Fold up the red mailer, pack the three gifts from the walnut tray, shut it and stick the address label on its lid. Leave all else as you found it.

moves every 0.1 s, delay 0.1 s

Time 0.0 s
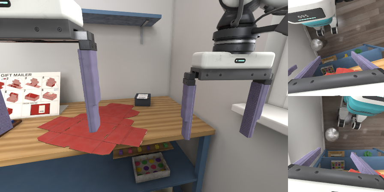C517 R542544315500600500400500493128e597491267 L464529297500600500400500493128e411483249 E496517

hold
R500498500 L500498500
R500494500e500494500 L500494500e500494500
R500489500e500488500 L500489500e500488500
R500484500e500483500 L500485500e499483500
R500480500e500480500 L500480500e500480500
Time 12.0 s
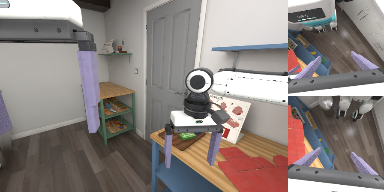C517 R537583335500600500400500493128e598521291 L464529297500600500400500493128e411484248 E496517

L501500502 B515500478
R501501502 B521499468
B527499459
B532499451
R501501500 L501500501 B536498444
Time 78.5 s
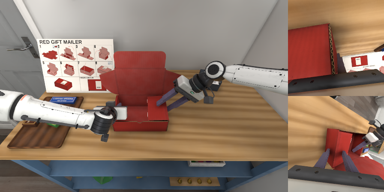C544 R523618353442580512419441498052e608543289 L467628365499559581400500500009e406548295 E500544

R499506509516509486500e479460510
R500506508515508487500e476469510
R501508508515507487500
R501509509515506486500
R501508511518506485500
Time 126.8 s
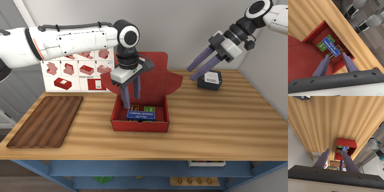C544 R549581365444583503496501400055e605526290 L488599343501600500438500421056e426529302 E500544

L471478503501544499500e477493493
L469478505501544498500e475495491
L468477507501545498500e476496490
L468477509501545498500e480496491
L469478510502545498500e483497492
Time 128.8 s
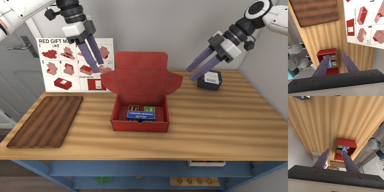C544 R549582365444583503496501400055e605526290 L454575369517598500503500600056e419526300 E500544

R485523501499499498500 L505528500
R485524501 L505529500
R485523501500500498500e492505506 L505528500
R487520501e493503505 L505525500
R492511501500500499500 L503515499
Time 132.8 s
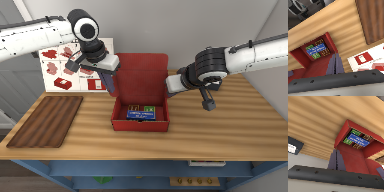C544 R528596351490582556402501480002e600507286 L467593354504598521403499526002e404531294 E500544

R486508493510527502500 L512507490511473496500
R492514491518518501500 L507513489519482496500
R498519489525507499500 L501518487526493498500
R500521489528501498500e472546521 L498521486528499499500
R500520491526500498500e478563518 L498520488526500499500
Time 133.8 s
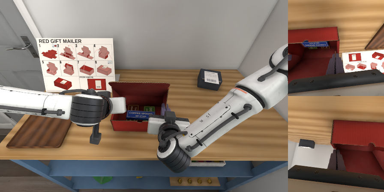C544 R523607344507540591401495510002e574534303 L471604345500571571400505496002e398539291 E500544

L501500500500500500540
L500500500500500499540
L500500500500500499540
L500500501500500500523
hold
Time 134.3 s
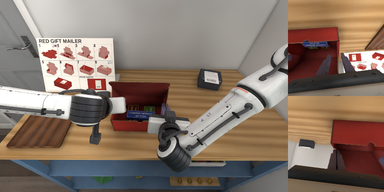C544 R524606344507540591401495510002e575533303 L471604345501571570400505496042e398539291 E500544

hold
L500499500
L500498499
L500491492
L499483483500499500500
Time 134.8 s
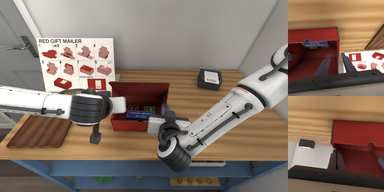C544 R524606344507540591401495510002e575533303 L471603344500571570400505496048e398539291 E500544

L499479478
L498476478500500502500
L491476484497507508500
L482477493495516514500
L477479499493521517500
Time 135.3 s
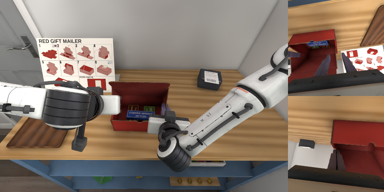C544 R523606344507540591401495510002e575533303 L468591334500573569400497503048e395533289 E500544

L477481502493522518500
L479481505493523518500
L483481506493523518500e490483484
L491479509493524518500e499482493
L500477512493525517500e507482501
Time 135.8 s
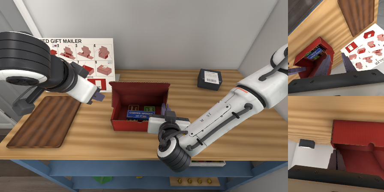C544 R524606344507540591401495510002e575533303 L457579336501582558417469546048e384523276 E500544

L508476515493525516500
L512475517493525515500
L517476518493526515500
L521478517494525515500
L532485514495522512500
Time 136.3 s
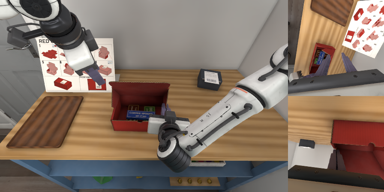C544 R524607344507540591401495510002e575534303 L463566345501589545460459582048e393514281 E500544

L543493511495519509500
L549500509495516507500e547492522
L550503507496513505500e547494518
L543507499498510504500
L533511490498507503500
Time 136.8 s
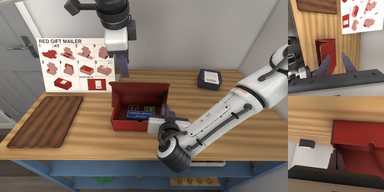C544 R523607344507540591401495510002e574534303 L488564349500594535494465593048e417509293 E500544

L518516484497504501500
L506523481495502500500
L500530486493500500500
L500535495492500500500
L500537504492500500500e504518507
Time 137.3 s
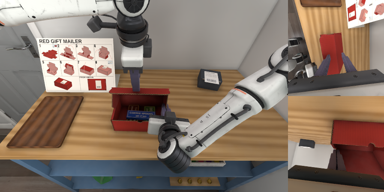C544 R524607345507539592401495510002e574534304 L495575342499596526500474596048e425512297 E500544

L499535511493500499500e506517507
L499530513493499499500
L499526511492499500500
L499518507
R499500500500500500500 L499509503499500500500
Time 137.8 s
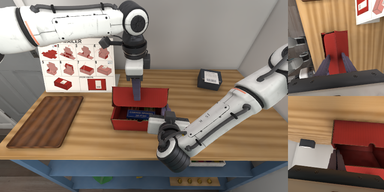C544 R524607345508539592401495511002e574534303 L495590346500599511500489599049e429522301 E500544

hold
hold
R500499500500500500522
hold
hold
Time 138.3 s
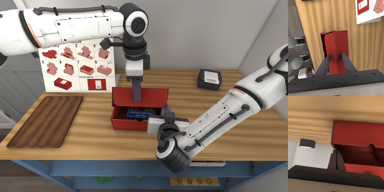C544 R524607345508539592401495511002e574534304 L495590346501599511500489599049e429523301 E500544

hold
hold
hold
R500501499499500500500
R500500491497500499500
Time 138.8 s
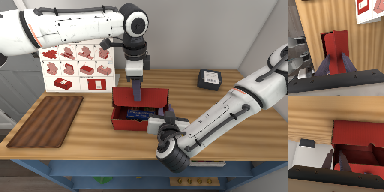C544 R524607344508539592401495511024e574534304 L495591346501599511500489599049e429523301 E500544

R500500481495500498500
R501499475494500498500e499496500
R504499475494501498500e499496500 L498504501501500501500
R517497482496506498500e504500499 L499509497506501501500
R531497491498511499500e513501498 L499516492512502500500
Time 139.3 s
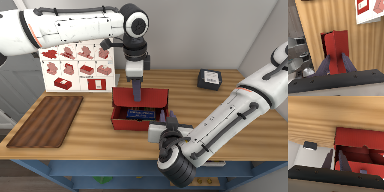C544 R525606333511547588401499512024e574533303 L495591346500599512501488599049e429523301 E500544

R534497495499512500500e516501497 L499520489514502499500
R531496497499511500500e515500496 L498523487512502500500
R518498498e509500497 L498523487508501500500
R506499500500502500500e501500499 L498523488
L499516492
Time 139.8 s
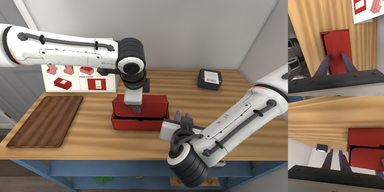C544 R539604331525549584404500528024e581533302 L495601339502594533504467594050e422523300 E500544

hold
hold
L499502500
R501501502500500499506 L499503499498500500503
R511502509499498495500 L499508496490499501500
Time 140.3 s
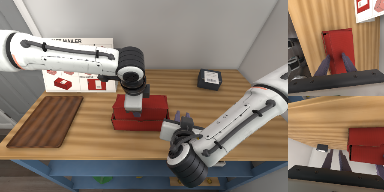C544 R539604331525549584404500529024e581532302 L495603338502594533504467594050e422524300 E500544

R522504518498496489500 L500513493480499501500
R531505526498494482500e511484494 L500514493476499501500
R534505531497492475500e510486495 L500514494477500501500
R535505532496491472500e518498494 L500513495483500501500
R536505532496490471500e525508492 L500512497489500500500
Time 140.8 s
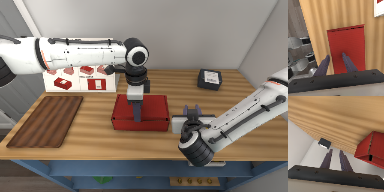C544 R554606344531543585407533518030e586527299 L495610335500600498503502600053e428531302 E500544

R536505532496490471500e525512491 L500511497492500500500
R536505532496491471500e523513491 L500509497493500500500
R536505532496490471500e522512490 L500508497
R535505533496490471500e522515489
R534506534496490471500e522517488
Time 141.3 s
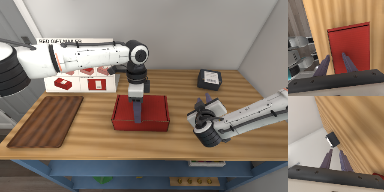C544 R574609362536530588438578498030e599533295 L495612335500599488503512599053e432535304 E500544

R534506534496490472500e520515488
R532506534496491473500e516515490
R528506535496491474500e512517491 Le500506500
R521505533497493480500e510518492
R516505527498495487500e506516495 Le502502501
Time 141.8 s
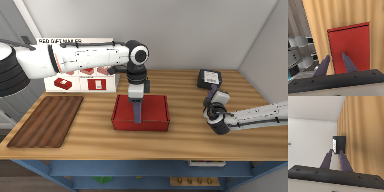C544 R591612381533519593486598485030e608542289 L495612334500599489503511599053e431536304 E500544

R508504516499497494500e504510496
R502501506
hold
hold
hold
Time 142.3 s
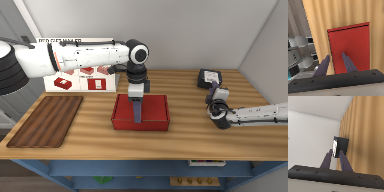C544 R594613387531517594495599484030e610546288 L495612335500599489503511599053e432535304 E500544

hold
hold
R499502502
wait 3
R503500508e500503499 L500496497497500500460
R505500515e501509498 L499485498497500500460
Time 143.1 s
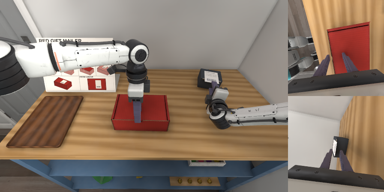C544 R594613387531517594495599484030e610546288 L495612335500599489503511599053e432534304 E500544

R506500517e500511499 L497476505499500499460
R506500516e501512497 L493473511501500498500
R505499517e498511500 L487477523503500497500
R505501515e498510499 L481484534505499495461
R502501510 L478488538506499494500
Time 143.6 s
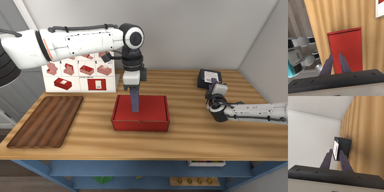C544 R597613396531517593494599484030e609552287 L492601339503599489503511599017e429530303 E500544

L479488538506499494500
L482490532505500495500
L486491525505500496500
L492496514
L497499505501500499500
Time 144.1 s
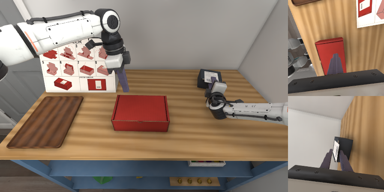C544 R598614398531517594495598484030e609554287 L481595357513599499503501600000e423530301 E500544

hold
hold
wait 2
R501500499
hold
hold
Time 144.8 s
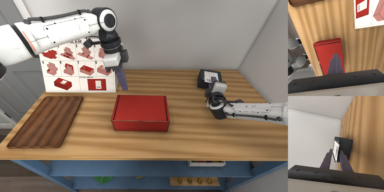C544 R598614398531517593495599484030e609554287 L481595358514599500503500600000e423530301 E500544

hold
R500500500500500500470
hold
hold
hold
hold
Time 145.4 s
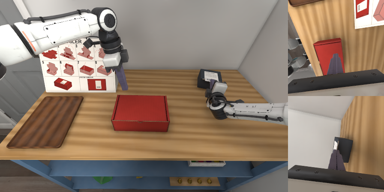C544 R598614398531517594495599484000e609554287 L481595358514599500503500600000e423530301 E500544

hold
hold
hold
R498490496
R497480491
R496475488
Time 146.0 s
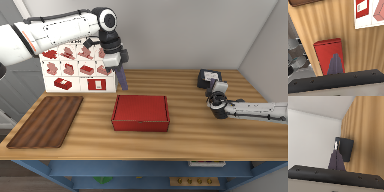C544 R597611397531517593495598484000e610553286 L481595358514599499503500600000e423530301 E500544

R495474489
R492474487
R486477484e507486495
R472485480499498500500e502490499
R459493477498496500500e497496503
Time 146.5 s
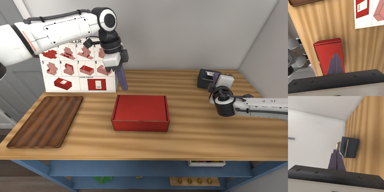C544 R592597389531518594495598483000e617545282 L481595358514599499503500600000e423530301 E500544

R453497476498495500500e493498507
R452499475498494500500e492499508
R453499475497494501500e490500509
R453497476497495501500e488500511
R453498476498495500500e485502513
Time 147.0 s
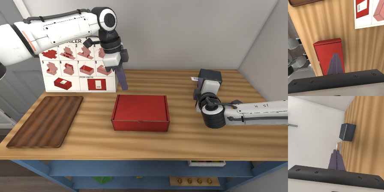C544 R566595375521523595496597478000e614543285 L481594358514599499503500600000e423530301 E500544

R453498476498495500500e480504515
R454498475498495501500e477502516
R453499475498495501500
R453498475498496500500
R453497475498496500500
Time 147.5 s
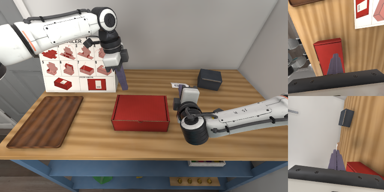C544 R540594360511527596497596473000e602545293 L481594358514599499503500600000e423530301 E500544

R454497476498496500500e464505516
R454497476498496500500
R453497476499496501500
R454499476499497501500
R460500479499498500500e459509507
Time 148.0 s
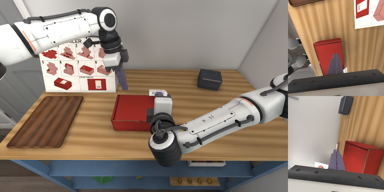C544 R514593346504530595499595470000e582549301 L481594358514599499503500600000e423530301 E500544

R469502483e467505505
R483502491500499500500
hold
R500500500
hold
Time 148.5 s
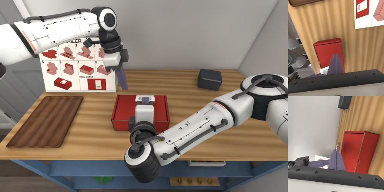C544 R503593340503530595500595470000e568552303 L481594358514599499503500600000e423530301 E500544

R500501500
R500508501
R501516501 L503501500
R501519499 L515504499
R501519498 L529508499e520501503
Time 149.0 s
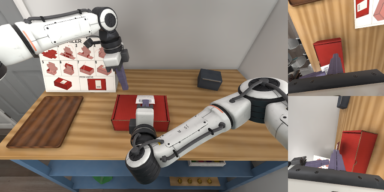C544 R503598341503530595500595470000e568554303 L482595359514599500503500600000e423530301 E500544

R501516497 L540511498e531502505
R500514496 L544514498e537506505
R500512496 L536520498
R500510496 L523524499
R499506497 L510524500
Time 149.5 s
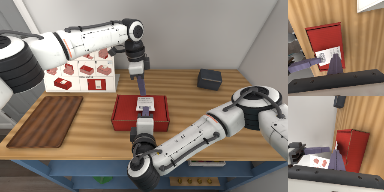C544 R503606339503530595499595470000e567560302 L501603357513599499503501600000e439533304 E500544

R499502499 L503521500
L500518500
L500515500
L500508500
hold
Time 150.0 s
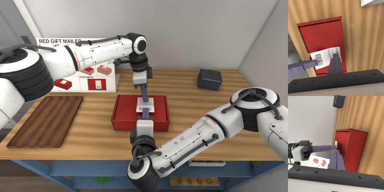C544 R503607339503530595500595470000e566561302 L503612358514599500503500600000e442539304 E500544

hold
R500500500500500500516 L499507501
hold
hold
hold
hold
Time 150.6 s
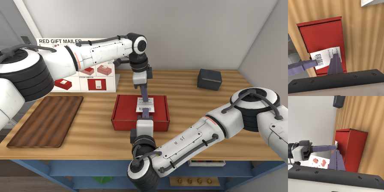C544 R503607339503530595500595470000e566561302 L503612358514599500503500600000e442539304 E500544

hold
R505500499
R514500498
R521499499
R524499499
